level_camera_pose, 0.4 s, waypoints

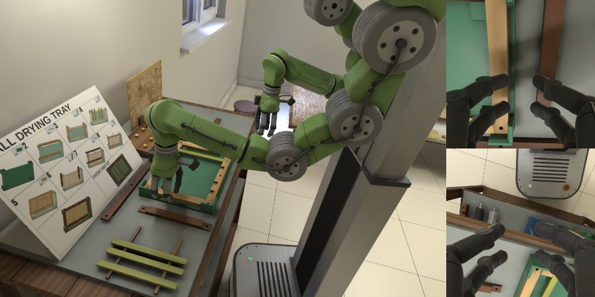R 204 539 938, 0 100 0, 6 0 -100, 33, tips 18 -25 147, 18 24 147, -18 24 147, -18 -24 147. L -105 597 628, 1 100 1, -25 1 -97, 25, tips 18 21 146, 18 -20 146, -18 -20 146, -18 20 147. Base. Camera 665, 5 56 83, 100 -10 0
R551635484500600500506500400033t500500500i500500500m500500500r500500500 L474649407501600501475501403025t500500500i500500500m500500500r500500500 B500500500

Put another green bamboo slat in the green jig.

Rt500500499 L469653366500600500475500403025m500499500
